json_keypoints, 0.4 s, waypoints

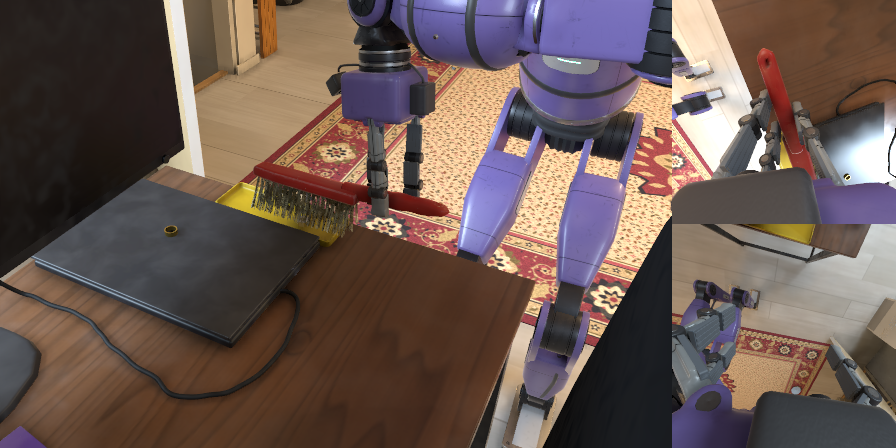R 254 -376 284, 0 0 -100, 0 -100 0, 128. L 457 -142 97, 22 17 -96, 97 -8 21, 25. Camera 1120 118 575, -72 -36 -59, -46 89 1
{"right": {"points": [254.3, -376.4, 403.7, 254.3, -302.3, 283.7, 254.2, -450.3, 283.6]}, "left": {"points": [430.9, -162.9, 211.7, 479.4, -144.0, 101.3, 435.5, -140.5, 91.8]}}

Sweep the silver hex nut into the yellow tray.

{"right": {"points": [253.8, -376.3, 404.0, 253.9, -302.3, 284.1, 253.7, -450.3, 284.0]}, "left": {"points": [486.2, -195.4, 228.2, 524.4, -180.5, 115.0, 505.2, -177.0, 110.7]}}
